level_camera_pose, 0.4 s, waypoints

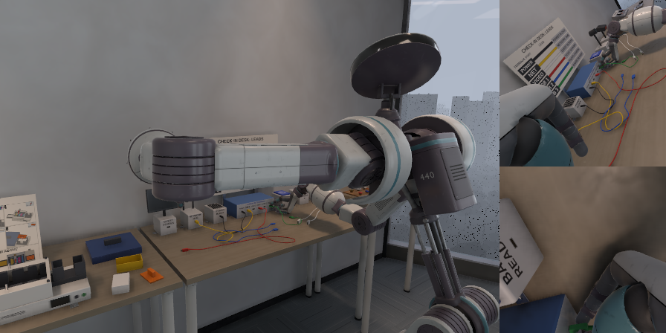R 141 582 1829, -94 16 31, 11 98 -16, 0, tips 20 46 152, 24 73 155, 9 56 79. L -242 338 1128, 0 98 19, -31 18 -94, 10, tips 22 -37 154, 23 -79 155, 9 -55 93. Base. Camera 1425, 0 18 98, 100 0 0
R535646707406516531511598484000t500500500i500500500m500500500 L439585532500598519469518406010t500500500i500500500m500500500 B500500500

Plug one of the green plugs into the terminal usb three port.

R543642704406516531511598484010t501491501i499508499m500498510 L439584532500598519469518406010i499499500
